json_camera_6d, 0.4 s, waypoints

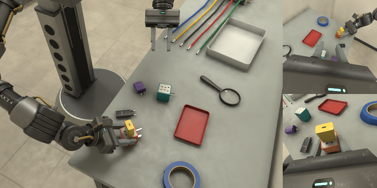R -42 134 789, 76 9 64, 39 73 -56, 50. L 65 -155 775, -4 100 -4, -100 -4 6, 39. Camera 740, 3 -62 -78
{"right": {"position": [-0.042, 0.134, 0.789], "rotation": [0.516, -0.679, -0.522, 0.389, 0.729, -0.564], "gripper": 0.050}, "left": {"position": [0.065, -0.155, 0.775], "rotation": [-0.062, -0.041, -0.997, -0.997, -0.042, 0.064], "gripper": 0.039}}

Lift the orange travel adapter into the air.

{"right": {"position": [-0.042, 0.132, 0.786], "rotation": [0.513, -0.683, -0.521, 0.398, 0.726, -0.560], "gripper": 0.039}, "left": {"position": [0.065, -0.155, 0.775], "rotation": [-0.065, -0.041, -0.997, -0.997, -0.043, 0.067], "gripper": 0.039}}
